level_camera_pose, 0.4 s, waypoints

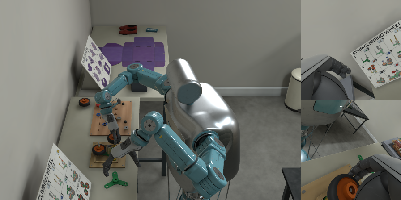R -185 1358 1583, 0 100 1, 38 0 -93, 65, tips 16 6 125, 24 86 125, 7 86 125. L -95 1015 1016, 0 100 0, 96 0 29, 96, tips 15 12 123, 21 -106 124, 4 -106 125. Base. Camera 1437, 0 58 82, 100 0 0
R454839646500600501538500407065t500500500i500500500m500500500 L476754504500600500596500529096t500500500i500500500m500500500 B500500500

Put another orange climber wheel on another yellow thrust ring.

R454848646500600501538500407051t501528497i499486499m500486498
